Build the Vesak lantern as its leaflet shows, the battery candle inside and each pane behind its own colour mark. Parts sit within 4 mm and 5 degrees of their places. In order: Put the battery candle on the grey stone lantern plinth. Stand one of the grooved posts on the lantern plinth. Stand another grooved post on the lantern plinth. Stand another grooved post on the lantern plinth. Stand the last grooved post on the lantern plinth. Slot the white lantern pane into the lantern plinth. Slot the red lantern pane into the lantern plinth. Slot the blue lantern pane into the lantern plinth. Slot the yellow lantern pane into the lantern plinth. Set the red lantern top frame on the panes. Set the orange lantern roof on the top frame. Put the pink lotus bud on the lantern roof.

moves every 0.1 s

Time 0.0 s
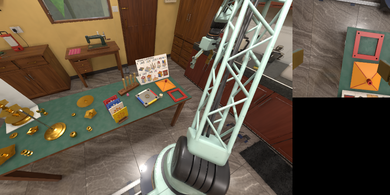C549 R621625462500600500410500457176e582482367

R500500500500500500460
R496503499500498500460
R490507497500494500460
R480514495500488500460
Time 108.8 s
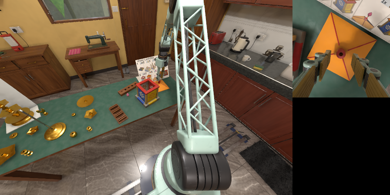C549 R535675481500600500568500573056e537507397

R500507500
R499515500
R499523500
R499525500
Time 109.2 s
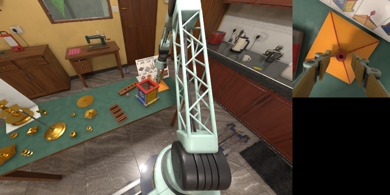C549 R534682481500600499568500573056e537511400

R500521500
R500514500501500500500
R500507500
hold
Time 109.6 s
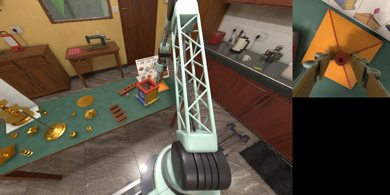C549 R534687481500600500568500573056e536515402

hold
R500499500500500500460
R500500500500500500460
R500500500500500500460
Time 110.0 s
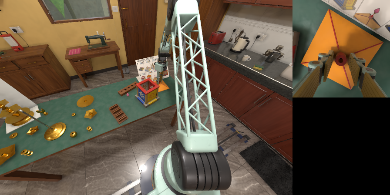C549 R534687481500600500568500573034e536515402

R500500500500500500460
hold
hold
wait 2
R500492500
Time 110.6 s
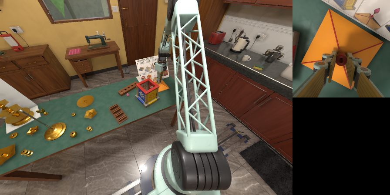C549 R534687481500600500568500573025e536515402

R500482500
R500466499
R500455499
R500447499
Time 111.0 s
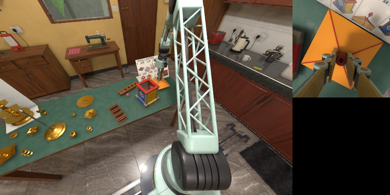C549 R534674481500600501568499573025e537506396

R500446501
R500447501
R500447500
R499446499
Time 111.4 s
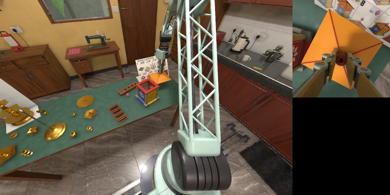C549 R534651481500600501568499573025e537494387

R497447496499499500500
R493448491499498500500
R489451485499498500500
R482459476499497500500
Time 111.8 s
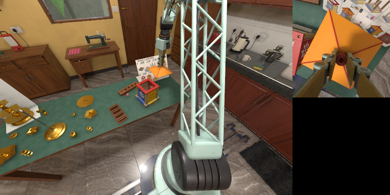C549 R531629477500600501567499575025e536482375

R477468468499495500500
R472482462499494500500
R470492458498494500500
R469503457498494500500
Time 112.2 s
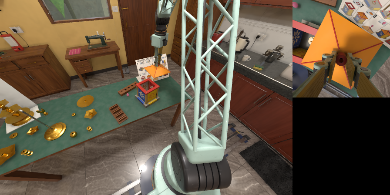C549 R520620461501600502560498580025e530471361

R469508457498494501500
R470511457498494501500
R470511458498494501500
R470512459498494501500
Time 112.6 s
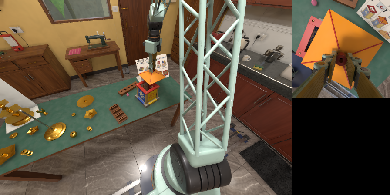C549 R507624442501600502553498585025e524465351

R473514463498495501500
R482517473498496501500
R490520485
R496518494
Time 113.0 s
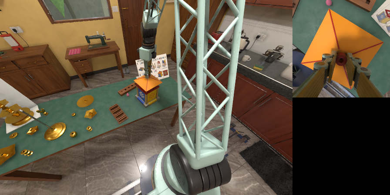C549 R499631430500600501548499588025e519463348

R499514499
R500506500
hold
R500499500
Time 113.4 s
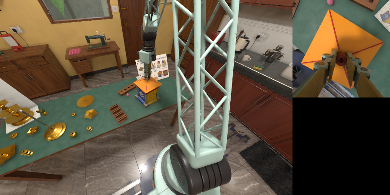C549 R499635430500600500548500588025e519465350

hold
hold
R499502500
R499505500
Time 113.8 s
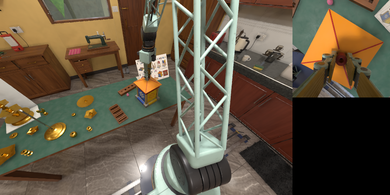C549 R498635430500600500548500588025e519465350

R499506500
R500505500
R500505500
R500505500
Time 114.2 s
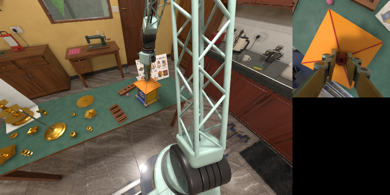C549 R498638430500600500548500588025e518466352

R500505499
R500505499
R500506500
R500504500
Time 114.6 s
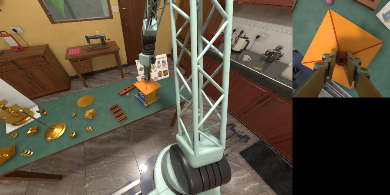C549 R498640430500600500548500588025e518467353

hold
R500500500
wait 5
R500500500500500500526
hold
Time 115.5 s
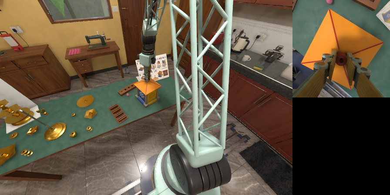C549 R498640430500600500548500588025e518467354

hold
hold
hold
hold
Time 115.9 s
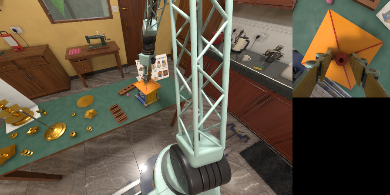C549 R498640430500600500548500588052e518467354

hold
hold
R500492500
R500482500
R500470499
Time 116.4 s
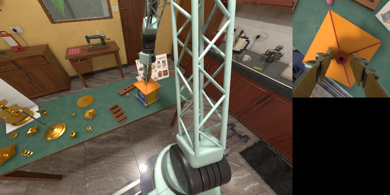C549 R498637430500600500548500588052e518466351

R498466500500500500506
R487473502
R474487504
R460503506
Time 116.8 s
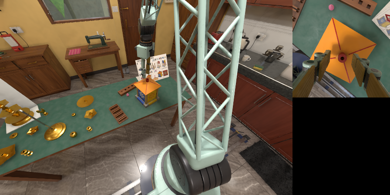C549 R493626430499600501548500588058e517462345

R452512507
R449519507
R449521507500500500500
R451523506
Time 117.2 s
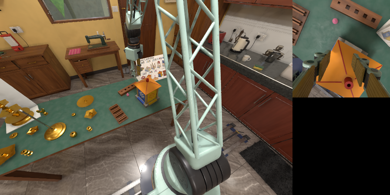C549 R472632433502600500548500588058e504469352

R452526506
R455530506
R458534506
R465541505
